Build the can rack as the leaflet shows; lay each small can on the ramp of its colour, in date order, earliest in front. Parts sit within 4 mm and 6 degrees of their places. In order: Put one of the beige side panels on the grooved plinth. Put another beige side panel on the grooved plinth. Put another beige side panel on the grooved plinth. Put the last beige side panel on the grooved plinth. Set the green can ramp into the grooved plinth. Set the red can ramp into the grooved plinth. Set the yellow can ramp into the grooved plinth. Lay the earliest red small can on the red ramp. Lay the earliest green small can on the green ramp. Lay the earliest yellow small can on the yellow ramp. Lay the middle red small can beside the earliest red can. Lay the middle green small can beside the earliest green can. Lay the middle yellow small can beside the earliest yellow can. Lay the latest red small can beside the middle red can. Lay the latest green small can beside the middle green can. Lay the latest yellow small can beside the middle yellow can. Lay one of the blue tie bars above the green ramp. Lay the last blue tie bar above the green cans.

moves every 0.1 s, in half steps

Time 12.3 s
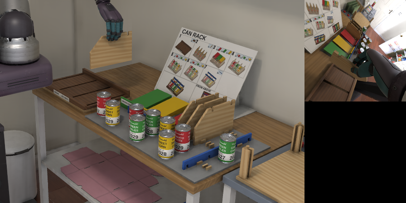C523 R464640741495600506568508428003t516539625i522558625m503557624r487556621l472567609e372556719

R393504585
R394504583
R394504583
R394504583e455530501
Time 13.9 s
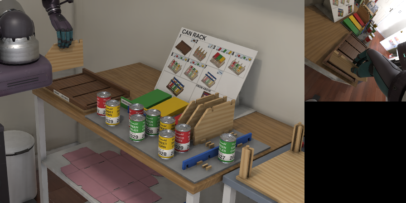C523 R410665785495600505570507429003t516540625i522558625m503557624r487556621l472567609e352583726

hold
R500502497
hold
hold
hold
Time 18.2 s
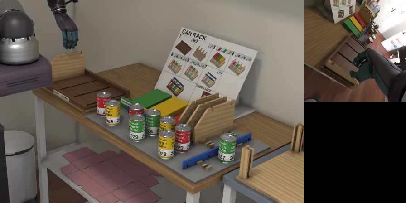C523 R417661781493600505571509430021t515529624i521564625m504564625r487564622l472567609e354580725

R591462422500502500500t500501500
R599482416
R601492413e521476500
R601496413501502498500
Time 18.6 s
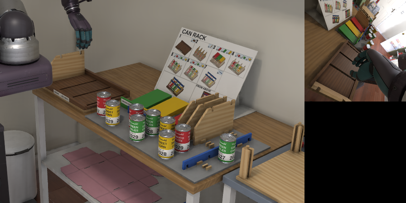C523 R434658767492600505570509429020t515529624i521564625m504564625r487565622l472567609e357573723

R601498413
R603498411
R603498411500502500500
R603500411
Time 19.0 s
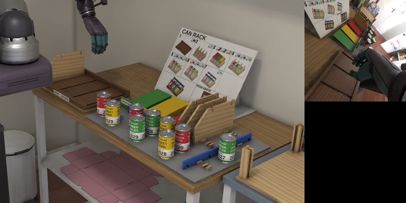C523 R452658752492600506569510429020t515529624i521564625m504564625r487565622l472567609e364569724

R601498413
R601498413
R601498413501502498500e566492512
R603498411e572494512
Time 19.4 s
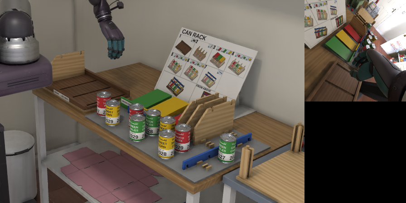C523 R470658738492599507569510428020t515529624i521564625m504564625r487565622l472567609e375565726

R601500410
R603498411500502500500
R601498413
R601498413
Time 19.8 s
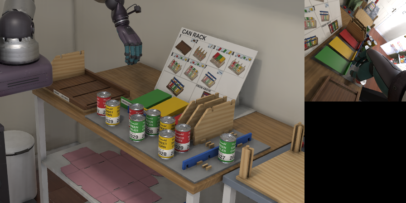C523 R488658723492599507568511428020t515529624i521564625m504564625r487565622l472567609e390564727

R601498413501502498500
R601498410
R603498411
R601498413
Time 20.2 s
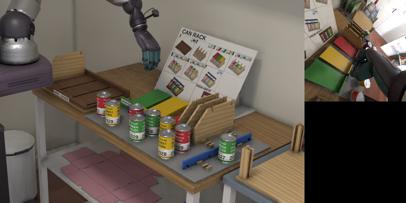C523 R505658708492599507568511427020t515529624i521564625m504564625r487565622l472567609e407563725

R601498413501502498500
R601498413e603514472
R603500411503502500500e604518468
R603500411e604520462
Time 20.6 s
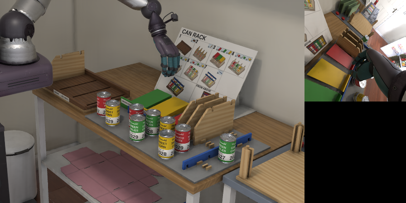C523 R523658694492599508567511426020t515529624i521564625m504564625r487565622l472567609e425565721

R601498413
R601498413500502500500
R600498412
R601500413
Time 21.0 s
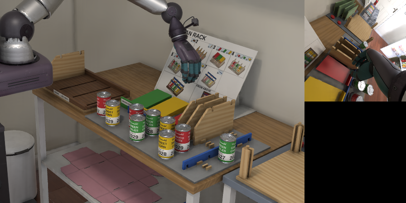C523 R541658679491599508566512426020t515529624i521564625m504564625r487565622l472567609e443569712

R601500413501502498500
R600504415
R592522421
R578540430
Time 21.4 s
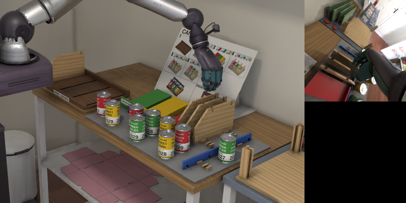C523 R558660665491599509566512425020t515529624i521564625m504564625r487565622l472567609e459576700

R558548447
R538540465
R518526482
R507510492
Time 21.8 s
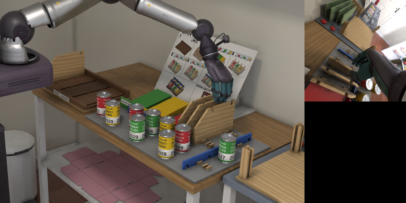C523 R565667659491599509566512425020t515529624i521564625m504564625r487565622l472567609e467584693

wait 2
R498498499
R498500499
R498512499
R497524500
